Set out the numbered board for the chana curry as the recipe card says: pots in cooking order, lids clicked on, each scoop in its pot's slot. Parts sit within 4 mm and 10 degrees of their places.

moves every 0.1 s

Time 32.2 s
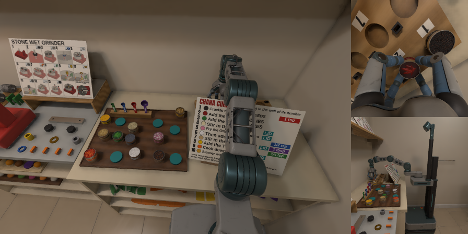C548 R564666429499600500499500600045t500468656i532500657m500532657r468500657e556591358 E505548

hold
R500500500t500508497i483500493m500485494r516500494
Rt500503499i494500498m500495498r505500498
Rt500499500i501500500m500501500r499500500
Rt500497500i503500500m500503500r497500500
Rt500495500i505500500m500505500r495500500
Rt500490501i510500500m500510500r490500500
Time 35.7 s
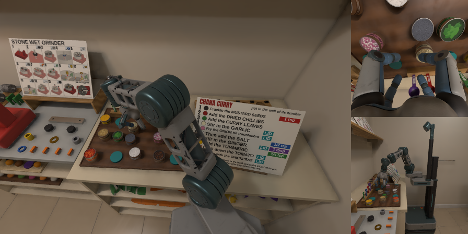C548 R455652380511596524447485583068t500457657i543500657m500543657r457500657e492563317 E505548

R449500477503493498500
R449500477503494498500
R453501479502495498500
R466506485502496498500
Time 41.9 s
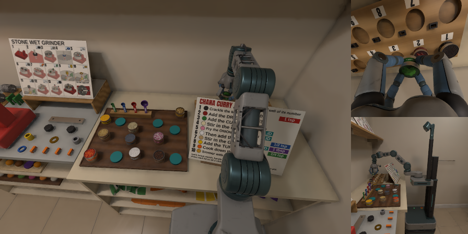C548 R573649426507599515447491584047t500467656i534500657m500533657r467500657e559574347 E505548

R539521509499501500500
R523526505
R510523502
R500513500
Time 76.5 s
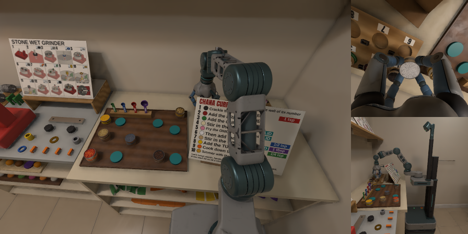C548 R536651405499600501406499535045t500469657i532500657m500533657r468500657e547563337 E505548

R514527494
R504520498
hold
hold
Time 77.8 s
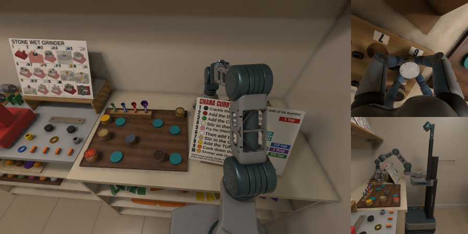C548 R542666403500600500407500536045t500469656i532500657m500533657r468500657e549566340 E505548

Ri479499491m499479491r522499490
Ri479499491m499479491r522499490
Ri479499491m499479491r522499490
Rt500507498i489499496m499489496r512499496
Rt500500499i501500500m500499500r500500501
Rt500498500i502500500m500502500r498500500
Rt500496500i504500500m500504500r496500500
Rt500491500i509500500m500509500r491500499
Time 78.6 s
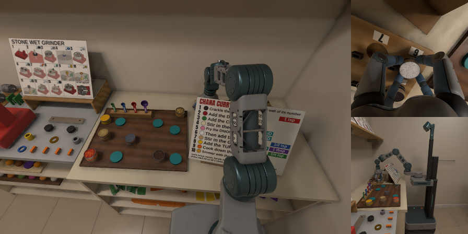C548 R542666403500600500407500536052t500465657i536500657m500537657r465500657e549566340 E505548

Rt500490501i509500500m500509500r491500500
Ri506500500m500505500
hold
R500493500
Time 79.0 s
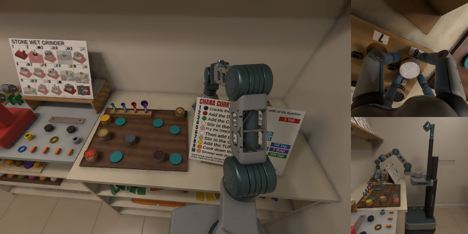C548 R542666403500600500407500536068t500456657i543500657m500543657r457500657e549566340 E505548

R498481500
R488472503501498500500
R471471506501497501500
R455476509501495501500
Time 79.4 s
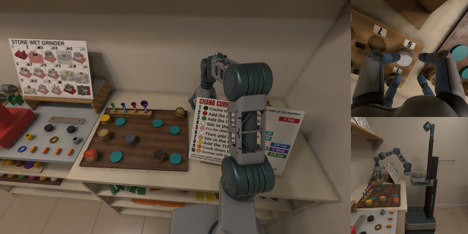C548 R534655404499600501406498534068t500456658i543500657m500543657r457500657e547564337 E505548

R447482510501495500500
R445486511501494500500
R445486511501494501500
R446486511501494501500
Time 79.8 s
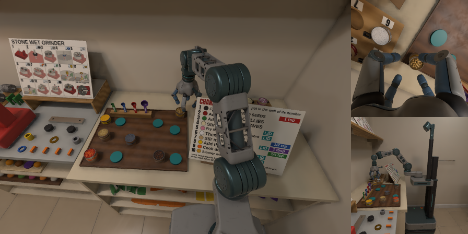C548 R511649409498600502403498526068t500456658i543500657m500543657r457500657e535566340 E505548

R446486511501494501500
R445487510502494501500
R445487509502493502500
R444487506502493502500
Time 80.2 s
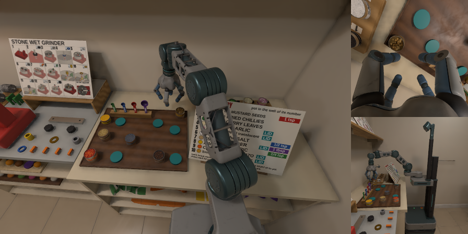C548 R491644412497600504402496518068t500456658i543500657m500543657r457500657e522572344 E505548

R445488503502493501500
R444490496502493501500
R444492490502493501500
R446493484502493501500
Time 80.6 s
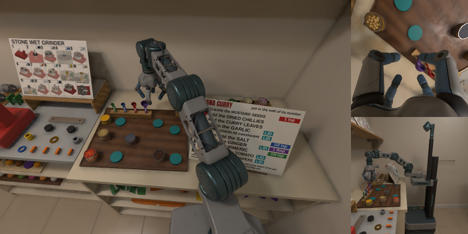C548 R465639410495600506400494506068t500456658i543500657m500543657r457500657e508580345 E505548

R448495478502494501500
R451497472502494502500
R453498467501493502500
R455499465501493501500
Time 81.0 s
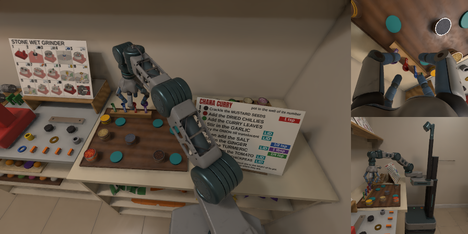C548 R447638400492599507400493498068t500456658i543500657m500543657r457500657e497579339 E505548

R455499464502493501500
R455500463502494501500
R456499463501494501500
R456501463501494501500
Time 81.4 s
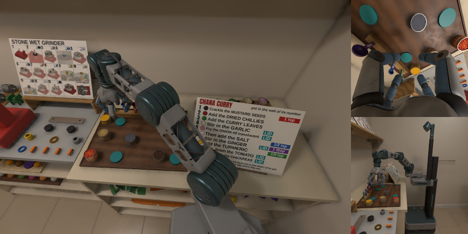C548 R426638383490599508401491488068t500456658i543500657m500543657r457500657e488577331 E505548

R456503463501494501500
R460511467502494501500e478508484
R467525473502495501500
R479533482501496501500
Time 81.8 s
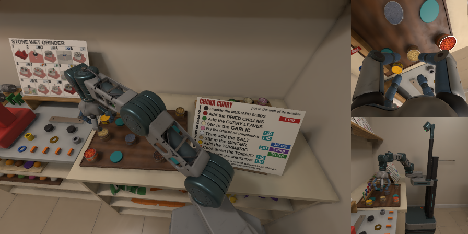C548 R411645370489599510402491480068t500456658i543500657m500543657r457500657e479580324 E505548

R490531491500497501500
R498521498500498500500
R501510501
hold
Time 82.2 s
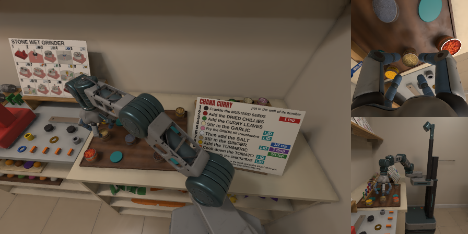C548 R410652369488599510403491478068t500456658i543500657m500543657r457500657e478582324 E505548

hold
R500499500
R500501500
R499508500
R498516501
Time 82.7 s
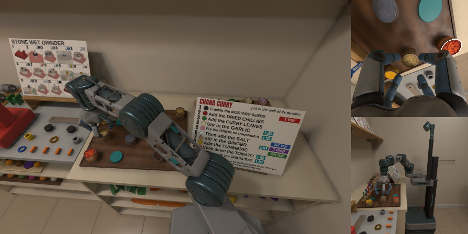C548 R409653369488599510403491478068t500456658i543500657m500543657r457500657e478582324 E505548

R498521501
R498522500
R500519500
R500514500
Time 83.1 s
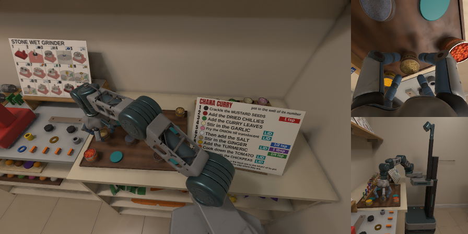C548 R409661369489599510403491478068t500456658i543500657m500543657r457500657e476585325 E505548

R500507500
hold
R500500499
hold
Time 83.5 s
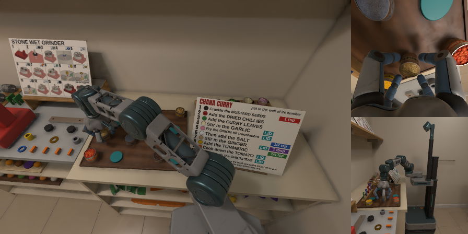C548 R409664369488599510403491478068t500456658i543500657m500543657r457500657e476586325 E505548

hold
Rt500512500i489500500m500489500r511500500
Rr512500500
Rt500513500i488500500m500489500r512500500
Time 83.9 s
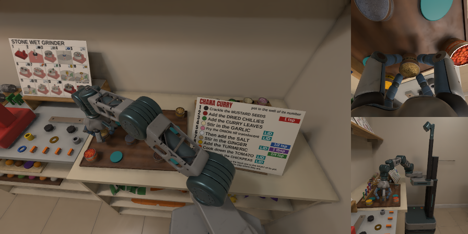C548 R409664369488599510403491478057t500462658i539500657m500539657r461500657e476586325 E505548

Rt500506500i490500500m500490500
Rt500503499i496500499m500496499r504500499
Rt500508496i488500495m500488495r513500495
Rt500514493i480500490m500479490r521500490
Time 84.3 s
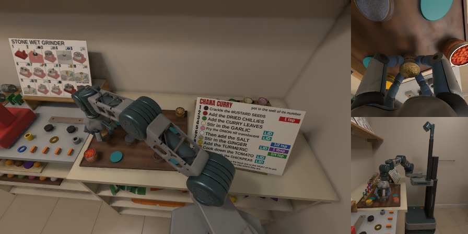C548 R409664369488599510403491478046t500468657i533500658m500533657r467500658e476586325 E505548

Rt500516493i477500489m500477489r523500489
R500493500t500515494i478500490m500478490r522500490
R500482500
R500467501
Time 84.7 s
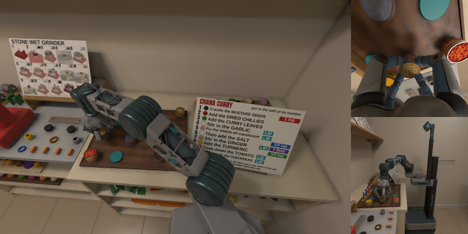C548 R409659369488599510403491478045t500468657i532500657m500533657r468500657e477585324 E505548

R501455500
R505448502500501500500
R511447506500502500500
R522455512500502500500
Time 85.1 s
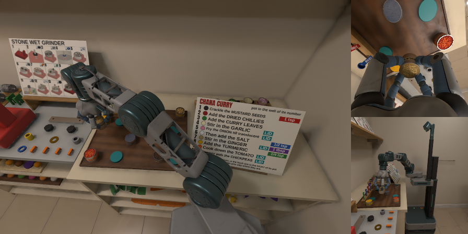C548 R411641370488599510403490479045t500468657i532500657m500533657r468500657e478579323 E505548

R535467518
R545480523500502500500
R549491525499502499500
R549497525499502499500
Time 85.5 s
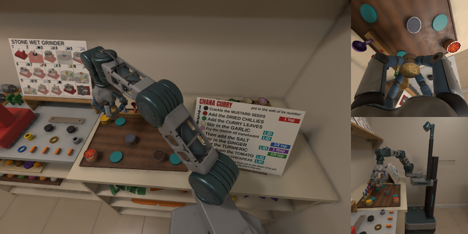C548 R427632379488599510402490481045t500468657i532500657m500533657r468500657e490572326 E505548

R549500526
R551500526500502500500
R551500526
R550499526499502500500e533497512
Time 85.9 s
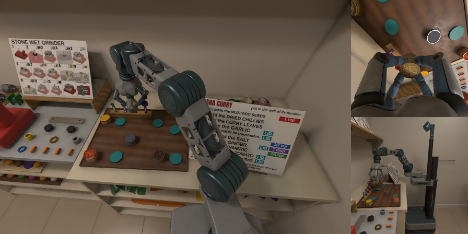C548 R450632391489599510402491484045t500468657i532500657m500533657r468500657e504568330 E505548

R550499526499502500500e531498513
R551500524500503499500e530498510
R552500521500503499500e530496507
R552499518
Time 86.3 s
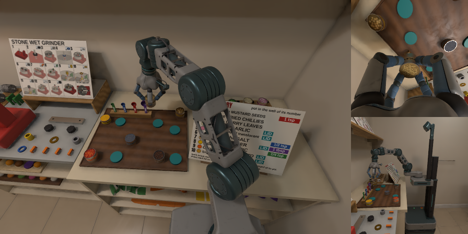C548 R469632400490599510401491487045t500468657i532500657m500533657r468500657e517567334 E505548

R554499517499502500500
R555500513499502500500
R556500509500502500500
R556499505500502499500
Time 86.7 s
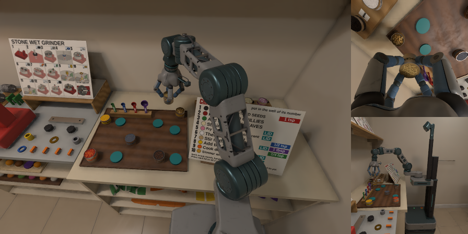C548 R494632406490599510401491490045t500468657i532500657m500533657r468500657e531564335 E505548

R556499502500502499500
R556500499499502500500
R556500497499503500500
R556499496
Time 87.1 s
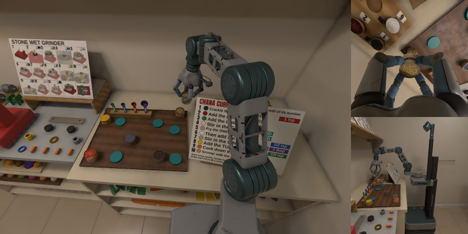C548 R515632406491599510401491493045t500468657i532500657m500533657r468500657e544561331 E505548

R555499496500502499500
R556500496500502499500
R556500496
R556501496499502500500
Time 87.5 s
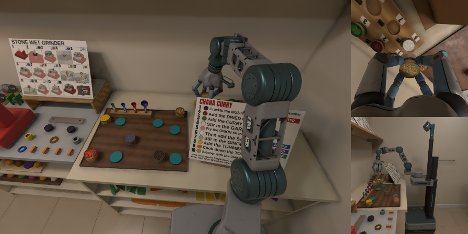C548 R541632404492599510400492496045t500468657i532500657m500533657r468500657e555558327 E505548

R555503497499502500500
R552512497500502500500
R545525497500502499500
R533537497
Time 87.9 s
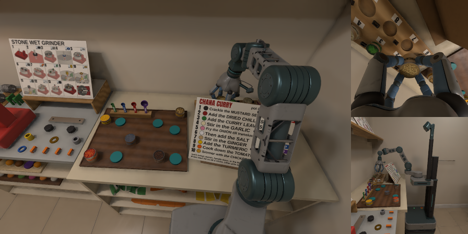C548 R559637403492599510400492498045t500468657i532500657m500533657r468500657e565559326 E505548

R519545499500502499500
R508544500
R502535499500501500500
R499521499
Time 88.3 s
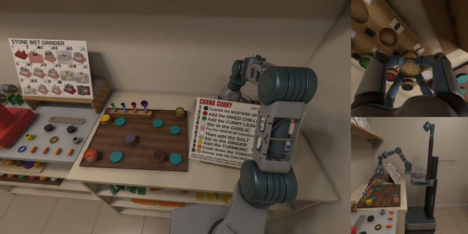C548 R565656402492599509400492500045t500468657i532500657m500533657r468500657e568562330 E505548

R499509500
hold
hold
hold
R500506500
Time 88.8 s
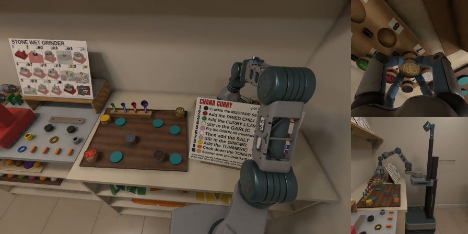C548 R564657403492599510400492500045t500468657i532500657m500533657r468500657e568562330 E505548

R500512500501500501500
R500514500
R500511500
R500507499
